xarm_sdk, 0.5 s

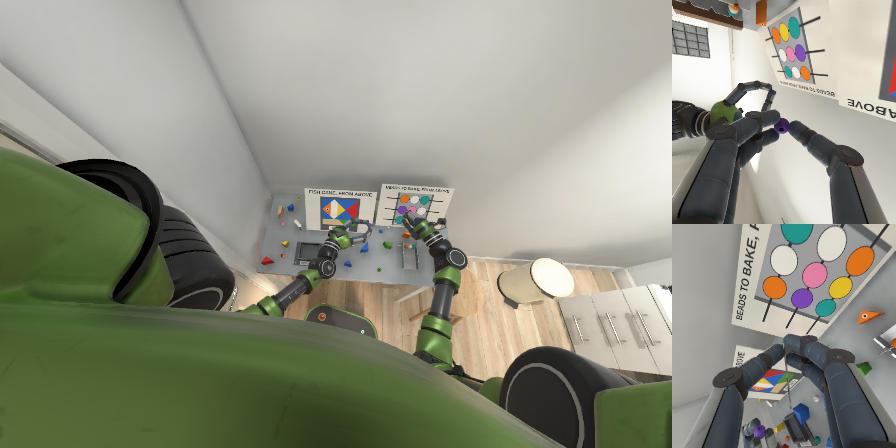R 561 -110 182, 62 49 -62, -33 -56 -77, 0, tips 0 -7 146, 12 8 147, -12 8 147. L 475 26 193, 72 -69 -6, 69 72 0, 8, tips 0 13 145, 12 -13 147, -12 -12 146. Base. Camera 91 20 957, 42 14 -90, 32 -95 0
right.set_servo_cartesian([561.2, -110.0, 182.3, -128.8, -10.7, -43.3])
right.set_gripper_position(0)
right.move_thumb(0.0, -7.4, 146.2)
right.move_index(11.5, 8.0, 147.1)
right.move_middle(-11.5, 8.2, 146.9)
left.set_servo_cartesian([474.7, 26.1, 192.7, 180.0, 86.8, 136.2])
left.set_gripper_position(56)
left.move_thumb(0.0, 13.1, 145.5)
left.move_index(11.5, -12.7, 146.6)
left.move_middle(-11.5, -11.9, 146.5)
base.move(0.0, 0.0, 0.0)

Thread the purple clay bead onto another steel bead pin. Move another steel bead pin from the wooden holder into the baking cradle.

right.set_servo_cartesian([568.4, -70.7, 189.0, -130.1, 2.8, -44.1])
right.move_thumb(0.0, -2.0, 144.2)
right.move_index(11.5, 3.4, 145.4)
right.move_middle(-11.5, 4.2, 145.5)
left.set_servo_cartesian([474.7, 26.1, 192.7, 179.6, 86.8, 135.8])
left.set_gripper_position(0)
left.move_thumb(0.0, 9.0, 144.2)
left.move_index(11.5, -9.7, 145.4)
left.move_middle(-11.5, -9.7, 145.7)
